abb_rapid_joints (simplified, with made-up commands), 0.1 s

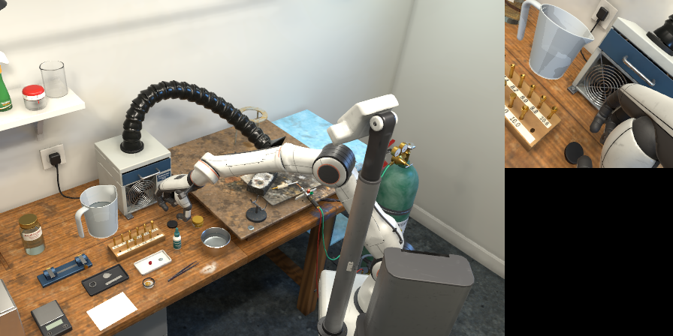R joints -71 34 83 -20 29 14, 302 720 45, -1 4 -100, 50 87 3, 25, tips 24 34 155, 23 99 157, 8 62 105, -14 57 94, -30 56 84. Torso joints 445. Camera -1019 374 1222, 82 5 -58, 11 -99 7
MoveAbsJ [-71.3,33.7,83.1,-20.4,29.3,14.3], v10, fine, tool0;
g_MoveTo 25.4;
Set_thumb [23.5,33.8,154.7];
Set_index [23.4,99.4,156.8];
Set_middle [8.4,61.5,105.1];
Set_ring [-14.0,57.3,94.0];
Set_little [-30.1,55.7,84.4];
Set_torso [445.2];

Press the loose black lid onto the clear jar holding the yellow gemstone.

MoveAbsJ [-71.7,34.5,83.1,-23.9,29.2,17.0], v150, fine, tool0;
g_MoveTo 25.2;
Set_thumb [23.6,33.9,154.7];
Set_index [23.4,98.8,156.7];
Set_middle [8.4,61.5,105.3];
Set_ring [-14.0,57.3,94.2];
Set_little [-30.4,55.8,84.1];
